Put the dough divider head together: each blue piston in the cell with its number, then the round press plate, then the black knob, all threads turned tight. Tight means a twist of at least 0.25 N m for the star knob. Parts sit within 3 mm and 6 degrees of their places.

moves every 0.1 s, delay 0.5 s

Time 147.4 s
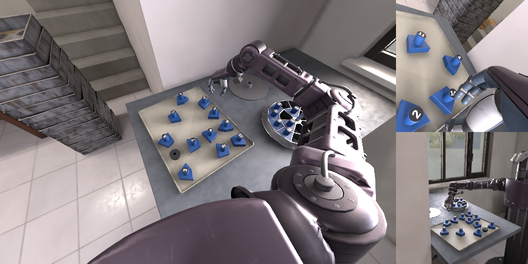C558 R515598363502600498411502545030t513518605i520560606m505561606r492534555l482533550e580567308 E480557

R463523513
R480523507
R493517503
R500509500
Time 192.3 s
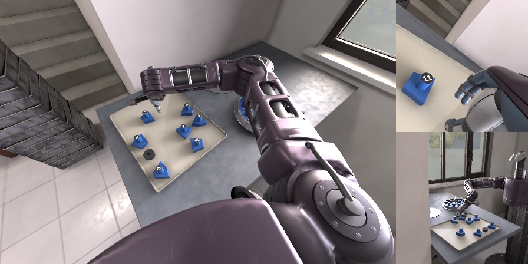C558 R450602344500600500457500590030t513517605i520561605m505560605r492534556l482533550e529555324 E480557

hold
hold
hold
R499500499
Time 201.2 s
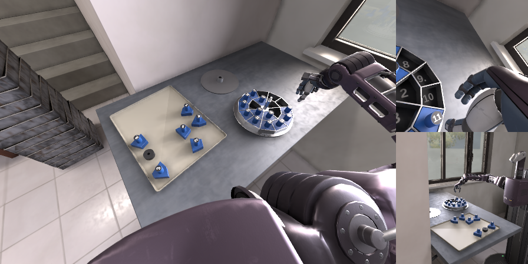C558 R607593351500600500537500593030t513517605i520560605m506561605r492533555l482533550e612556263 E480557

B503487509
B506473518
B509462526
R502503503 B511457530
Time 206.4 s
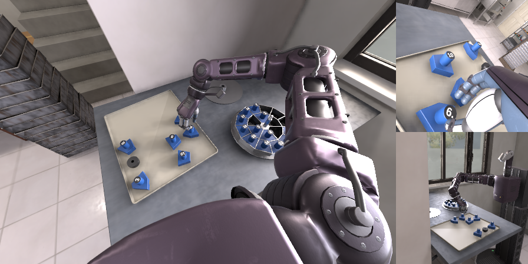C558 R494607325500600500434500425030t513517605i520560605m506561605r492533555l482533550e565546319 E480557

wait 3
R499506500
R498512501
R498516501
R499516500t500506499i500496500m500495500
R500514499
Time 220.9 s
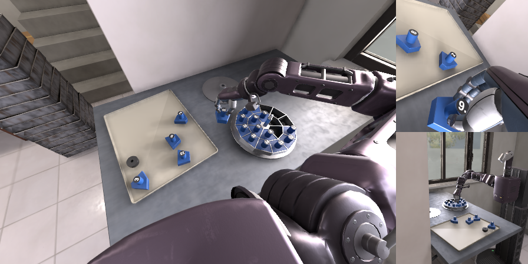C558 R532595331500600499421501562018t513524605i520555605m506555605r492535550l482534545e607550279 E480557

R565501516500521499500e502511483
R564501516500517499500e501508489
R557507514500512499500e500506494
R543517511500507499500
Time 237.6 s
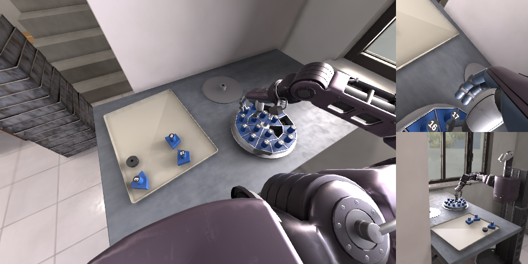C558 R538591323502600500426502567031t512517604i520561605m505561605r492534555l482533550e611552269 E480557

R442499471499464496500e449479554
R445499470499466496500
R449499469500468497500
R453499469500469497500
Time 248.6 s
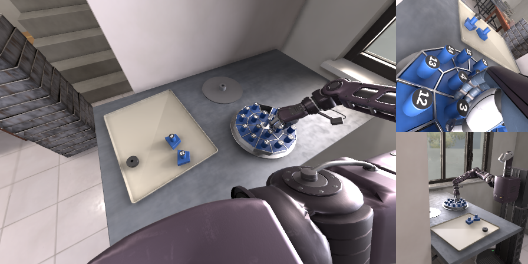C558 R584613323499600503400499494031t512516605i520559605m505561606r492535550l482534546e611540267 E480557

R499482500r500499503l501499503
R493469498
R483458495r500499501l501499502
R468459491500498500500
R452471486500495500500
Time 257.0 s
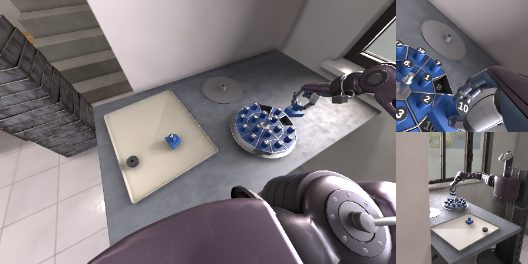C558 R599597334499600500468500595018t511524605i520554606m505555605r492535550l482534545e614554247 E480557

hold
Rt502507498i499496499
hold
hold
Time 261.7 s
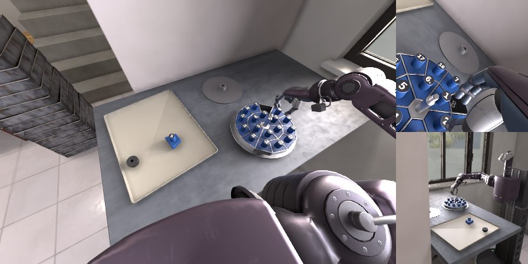C558 R576594331502600502445499583030t512518605i520561606m505561605r492534556l482533549e614554250 E480557

R434500488499471500500
R434500489499472500500
R435501489499472501500
R435500489499472501500
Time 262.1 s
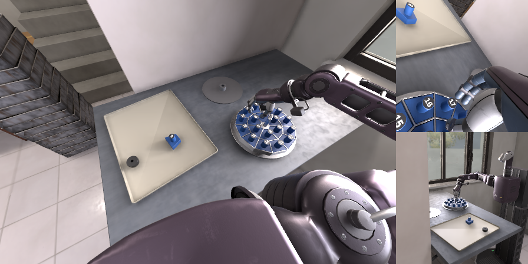C558 R550594326501600502417500556030t512518605i520561606m505561605r492534556l482533549e612551264 E480557

R435500488499472501500
R435500488500472500500e450490553
R436501488500472501500e443488549
R437504488500474501500e440494543
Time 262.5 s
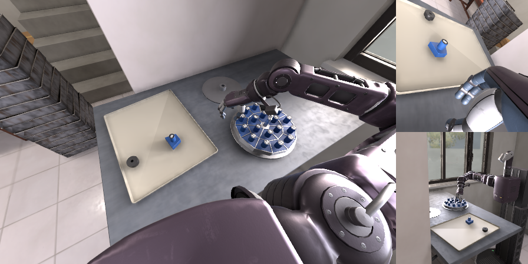C558 R521594321501600501401501514030t512518605i520561606m505561605r492534556l482533549e603549286 E480557

R439510488500477501500
R448518490500483501500
R464526493500491500500
R480526496
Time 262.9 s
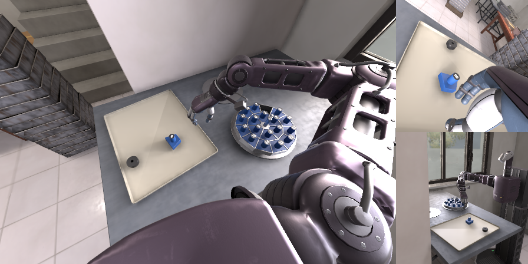C558 R498594317501600500402501479030t512518605i520561606m505561605r492534556l482533550e583545308 E480557

R492520498
R498511499
hold
R500501499
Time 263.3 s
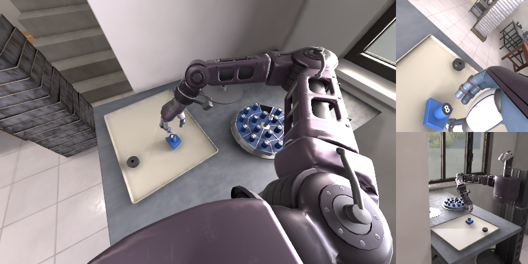C558 R478601314501600500410501456030t512518605i520561606m505561605r492534556l482533550e562549320 E480557

hold
hold
hold
hold
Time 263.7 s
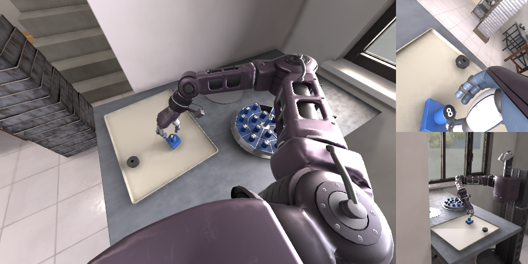C558 R475607314501600500410501456030t512518605i520561606m505561605r492534556l482533550e560552321 E480557

R500500498
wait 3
R499505499
R499511499
R499515500
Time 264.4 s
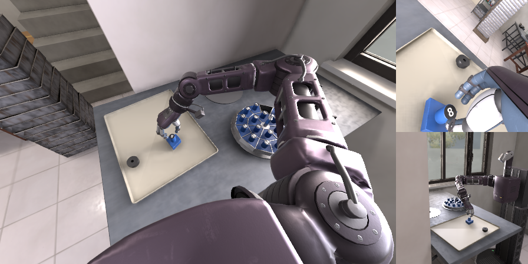C558 R476607313501600500410501456030t512518605i520561606m505561605r492534556l482533550e560552321 E480557

R499516500t500506500i500494500m500495500e500506500
R500514499e500504500
R499509499t500506500i500493500m500495500
R499505499t500505500i500493500m500495500
Rt500502499i500498499m500499499
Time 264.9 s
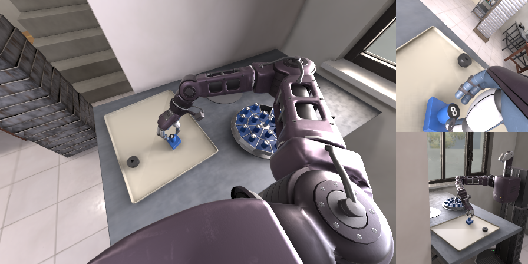C558 R476610313501600500410500456030t512518605i520561606m505561605r492534556l482533550e560554321 E480557

Rt501507498i500497499m500498499r500500498l501500499
Rl501500498
R500500499t501508498i499496499m500497499r500500497
R500494499l500500498
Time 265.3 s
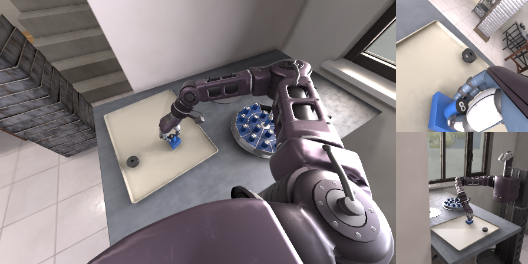C558 R475614313501600500410500456019t513523605i520555606m505555606r492534556l482533550e559555321 E480557

R499483499
R503468500r499500498l500500498
R510454503500501500500
R522453508500507500500e527475490
R533464512500515500500r500501498l500501499e540478483
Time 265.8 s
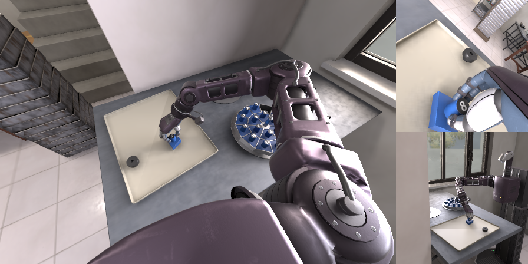C558 R476614313501600500410501456018t513524604i520555606m505555605r492534553l482533547e559555321 E480557

R539479513500522500500
R538489513500526500500
R536495513500527500500
R535498513500528500500
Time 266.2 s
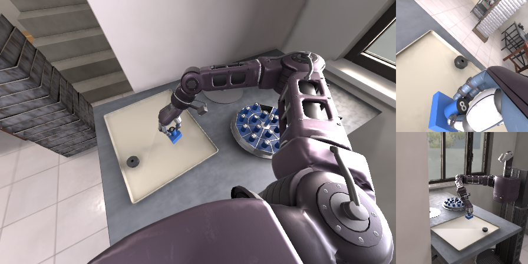C558 R482596316500600500408500462018t513524604i520555606m505555605r491534551l482533545e565547319 E480557

R537499513500529500500
R539500514500530499500
R541500515500532499500
R543499516500534499500
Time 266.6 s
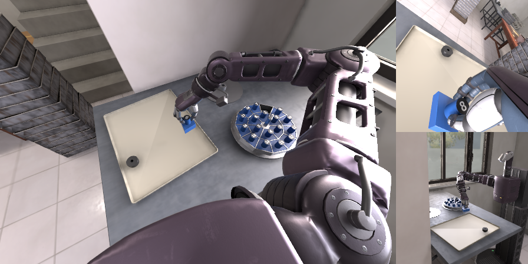C558 R495592321500600500400500492018t513524604i520555606m505555605r492535550l482534545e582544309 E480557

R544499517500535500500
R545499517500536500500
R546499517500536500500
R545499517500536499500
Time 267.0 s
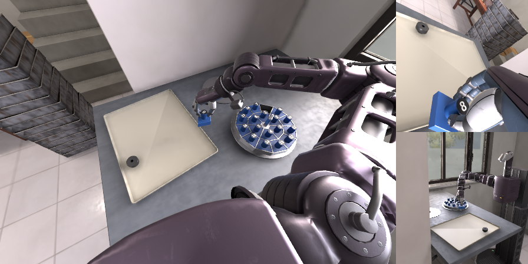C558 R511592327500600500406500534018t513524604i520555606m505555605r492535550l482534545e596546297 E480557

R545500517500536499500
R545500518500536499500
R546500517500536499500
R545500517500536499500
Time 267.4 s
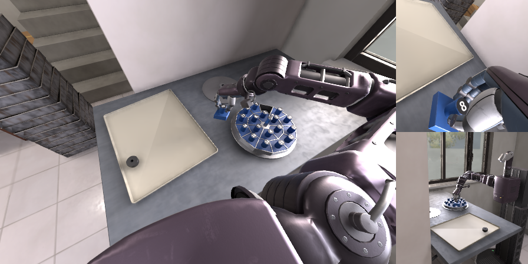C558 R530592334499600500433500575018t513524604i520555606m505555605r492535550l482534545e604548284 E480557

R545499518500536499500
R545499518500536499500t500506498
R547501518500535499500
R550505519500533499500
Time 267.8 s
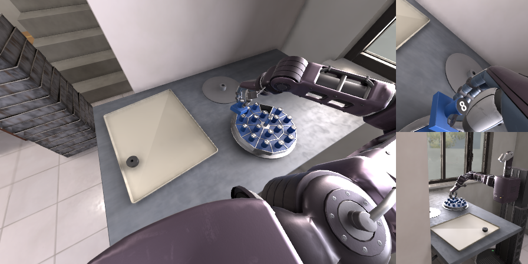C558 R549592341499600500478500597018t513524604i520555606m505555605r492535550l482534545e608550277 E480557

R544512518500525499500
R531523513500514499500
R517526507500505499500
R506521502
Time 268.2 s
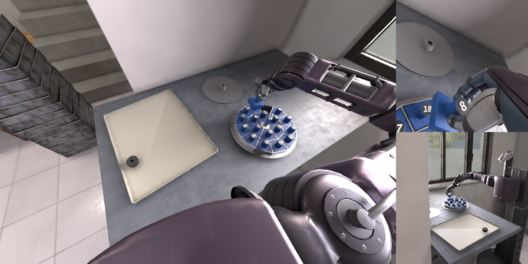C558 R570593349499600500533500595018t512524604i520555606m505555605r492535550l482534545e609550276 E480557

R500512500
hold
hold
hold
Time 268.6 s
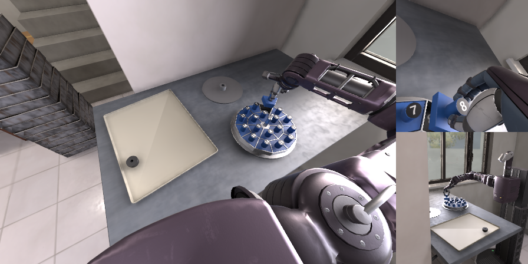C558 R582601353500600500550500587018t512524604i520555606m505555605r492535550l482534545e608550276 E480557

hold
hold
hold
R498500500
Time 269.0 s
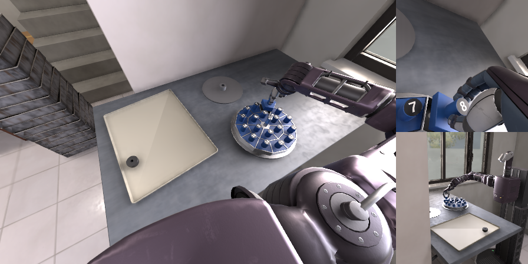C558 R582603353500600500549500587018t512524604i520555606m505555605r492535550l482534545e608550276 E480557

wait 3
R500501500502500500500
R500504500503501501500
R500506499
R499508499
R499510499
R499513500
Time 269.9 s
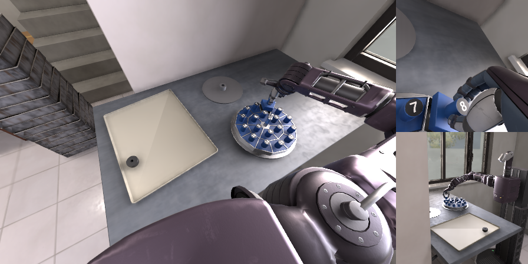C558 R582604354500600501549499587018t512524604i520555606m505555605r492535550l482534545e608550276 E480557

R499513500
R499511500
R499508499
R499505499
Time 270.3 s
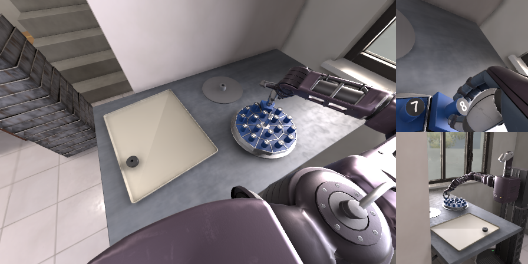C558 R582606354499600502550498587018t512524604i520555606m505555605r492535550l482534545e608551276 E480557

hold
R499500500
hold
hold
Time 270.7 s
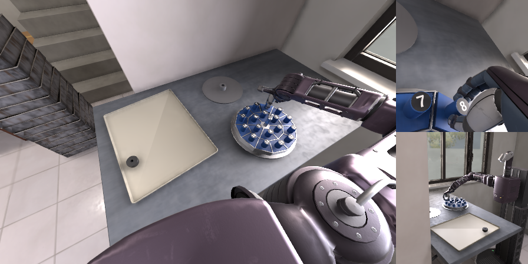C558 R582611354499600502550498587018t512524604i520555606m505555605r492535550l482534545e608551277 E480557

Rt501503500i500498500m500499500
Rt500501500i500501500m500500501
Rt500498500i500502500m500502500
Rt500496500i500504500m500504500
Rt500496500i500504500m500505500
Ri500505500m500503500r500500501l500500501
Ri500503500r500499502
Rr500498503l500500501
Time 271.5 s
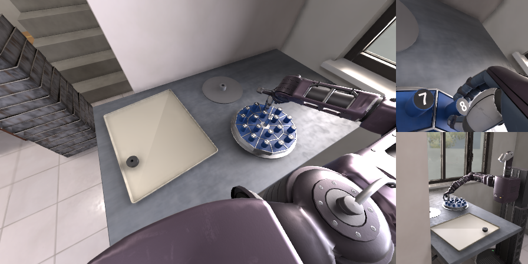C558 R582612354499600502550498587022t512522604i520556606m505556605r492535550l482534545e608551278 E480557

Rl500500501
Ri500499499r500500502l500500501
R499493500r500500502l500500501
R499483500l500500501
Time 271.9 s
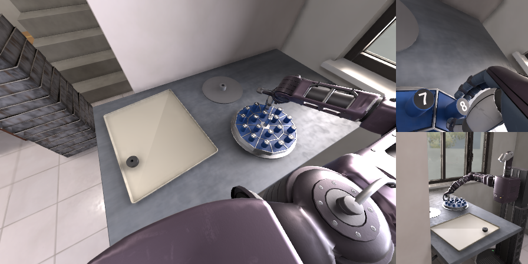C558 R582612354499600502550498587029t512519604i520561606m505560605r492534551l482534545e608551277 E480557

R492475507500499500500l500500501
R479472519500496499500r500501502l501499503
R466477532499494499500t500490500i500510500m500510500
R458488541499491499500l500500501
R454496545499489500500l500500501
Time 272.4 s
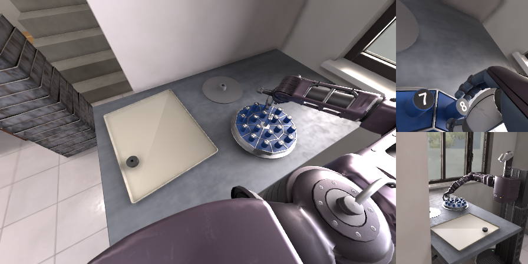C558 R582611354499600502550498587029t512519604i520560605m505560605r492533554l481534547e608551277 E480557

R453499546500488500500e466498545
R453500545500488500500e462497542
R453499545500489499500
R453504544500489500500
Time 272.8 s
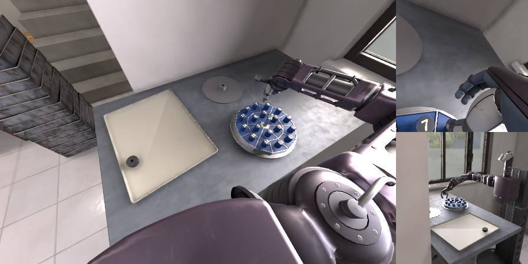C558 R571601365500600501543499590043t512512604i520568605m505568605r492534556l482533550e602550289 E480557

R455511543501489500500
R463520536501491500500
R475527524501494500500
R487526513
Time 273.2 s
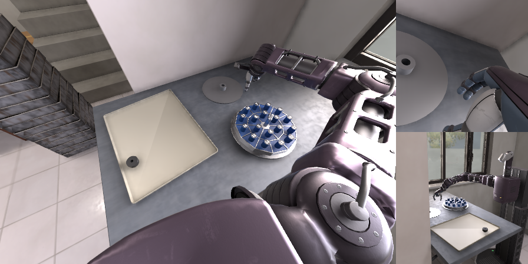C558 R552601384500600500528500596048t512509604i520570605m505570605r492534556l482533550e586550306 E480557

R495519505
R499510500
hold
hold
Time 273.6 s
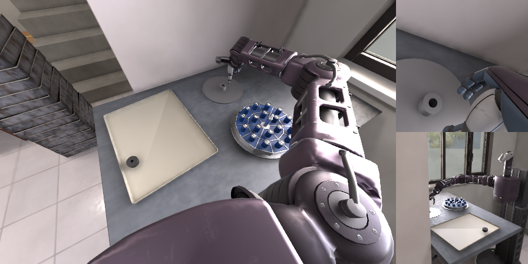C558 R538608398500600499516501599049t512509604i520570605m505570605r492534556l482533550e569554317 E480557

hold
hold
hold
hold
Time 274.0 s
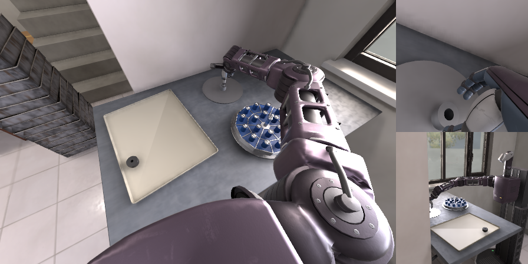C558 R536613400500600500515500599049t512509604i520570605m505570605r492534556l482533550e566557318 E480557

R500499498
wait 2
R500499499
hold
R500502499
R499507498
R499512498
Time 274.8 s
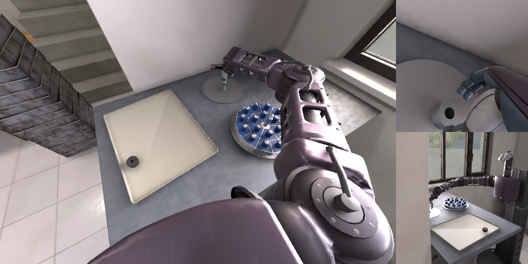C558 R537614399500600500515500599049t512509604i520570605m505570605r492534556l482533550e566557318 E480557

R499515498e496504502
R500515499t500506500i500495500m500495500
R500511499
R500507498i500495500m500495500
Rt500504500i500495500m500495500
R499500499t500504500i500495500m500495500
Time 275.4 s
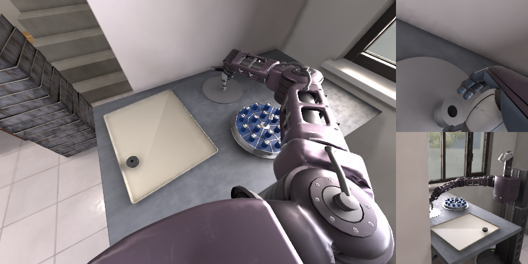C558 R537617399500600500515500599049t512509604i520570605m505570605r492534556l482533550e566559318 E480557

Rt500504500i500496500m500495500
Rt500499500i500501500m500495500
Rt501507499i499498500m500497499r500500499l500500499
Rt502515497i499493499m500494498r500500497l500500498
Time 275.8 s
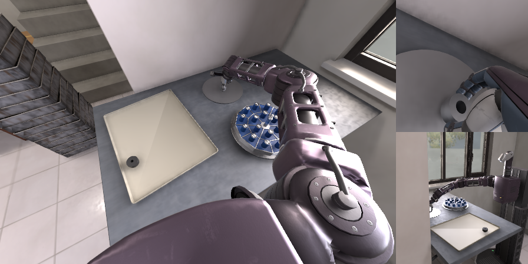C558 R537622399500600500515500599038t512514604i520565605m505565605r492534556l482533550e565560318 E480557

R499497498t501514497i499494499l501500498
R499489498t501510498i500496499m500496498l501500498
R500478499t501511498i500495499m500494498r500500498l501500498
R500462498t501513497i500493499m500493498r500500498
R501451494t501516497i499492499r500500498l500500498
R506450487t501512497i499493499m500493498r500500498l500500498
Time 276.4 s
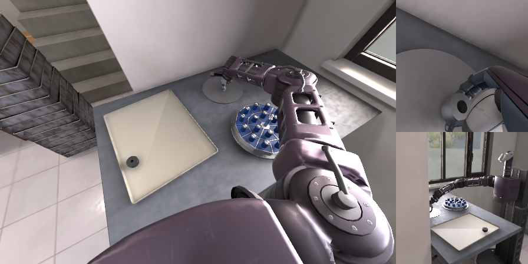C558 R537622399500600500515500599031t512517604i520562605m505561606r492534554l482533549e565560318 E480557

R511454479t501510497i499493498m499493498r500500498
R514465474500499499500t499494503i501499501m500499502r500500505l500500504
R510481481t499493504i501501502m500500503
R503495491499499500500t499494504i501501502m500499503l500500504
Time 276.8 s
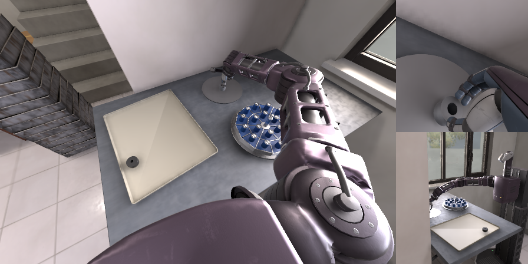C558 R537612399500600500515500599016t513527602i520557604m505555604r492534552l483533547e568554317 E480557

Rt499501501i500497500m500496500e500497499
Rt500504500i500495500m500495500
Rt500505500i500495500m500494500
Rt500504500i500495500m500495500
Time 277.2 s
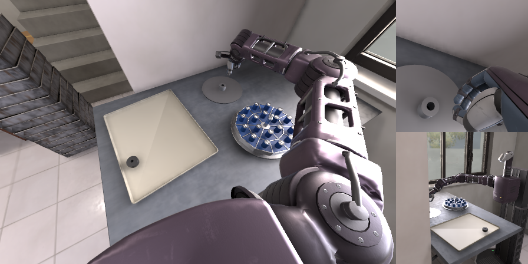C558 R541595391500600501515499599009t513530603i520553605m505551605r492533554l482533549e578549312 E480557

R497499503500499500500t500486500i500512500m500515500
R491499512500497500500t500475500i500523500m500523500
R487509519500494500500
R486528521500490500500m500513499
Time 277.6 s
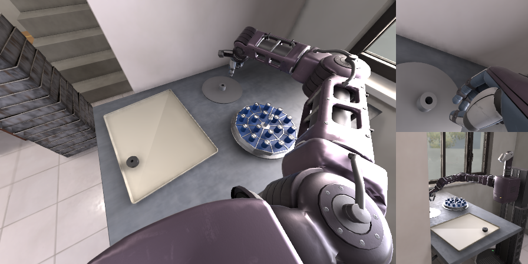C558 R541595390500600500514500599004t513531604i520549605m505546605r492534556l482533550e578548312 E480557

R490539516500490499500
R495540508501494500500
R498531502
R500520499
